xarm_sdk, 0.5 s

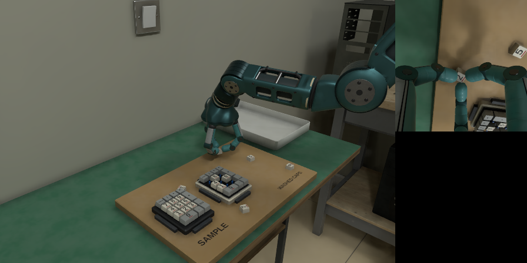R 552 -129 898, 1 0 -100, -71 71 -1, 14, tips 0 -15 136, 14 8 137, -14 8 137. Base. Camera 361 683 1350, 27 -86 -43, -95 -30 0
arm.set_servo_cartesian([552.1, -128.8, 898.0, -179.7, 0.1, -134.9])
arm.set_gripper_position(83)
arm.move_thumb(0.0, -15.1, 136.2)
arm.move_index(13.7, 7.9, 137.1)
arm.move_middle(-13.6, 7.9, 137.0)
base.move(0.0, 0.0, 0.0)

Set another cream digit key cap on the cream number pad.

arm.set_servo_cartesian([522.1, -50.3, 925.3, -179.7, 0.0, -125.9])
arm.set_gripper_position(0)
arm.move_thumb(0.0, -7.2, 130.4)
arm.move_index(0.7, 0.9, 127.2)
arm.move_middle(-0.7, 0.9, 127.1)
